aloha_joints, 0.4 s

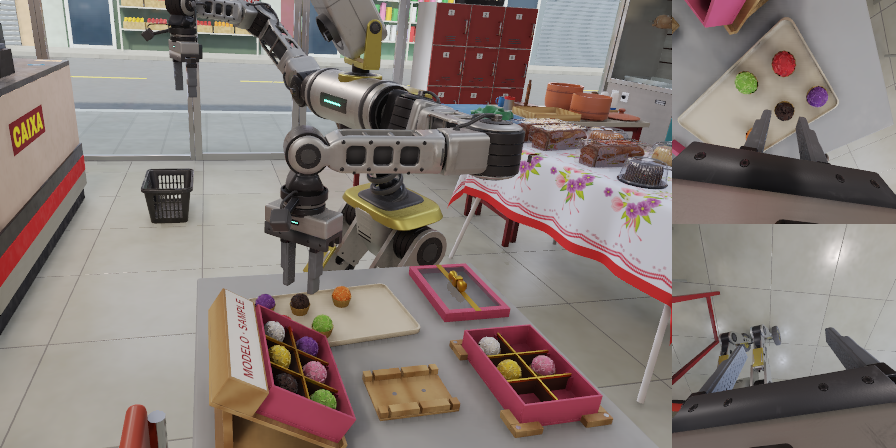R joints -8 122 25 107 -55 94 -153, 352 -354 241, 0 0 -100, 0 -100 0, 110. L joints 103 78 -103 101 -87 89 50, 404 417 62, 0 0 -100, 46 -89 0, 36. Torso joints 324. Camera 748 1056 455, -49 -78 -38, -86 51 6
[1.806, 1.363, -1.800, 1.759, -1.522, 1.559, 0.868, 0.32, -0.135, 2.123, 0.438, 1.863, -0.968, 1.648, -2.663, 1.00, 0.324]

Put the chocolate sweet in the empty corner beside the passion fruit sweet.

[1.765, 1.362, -1.815, 1.761, -1.541, 1.506, 0.870, 0.31, -0.135, 2.122, 0.438, 1.863, -0.968, 1.648, -2.663, 1.00, 0.324]
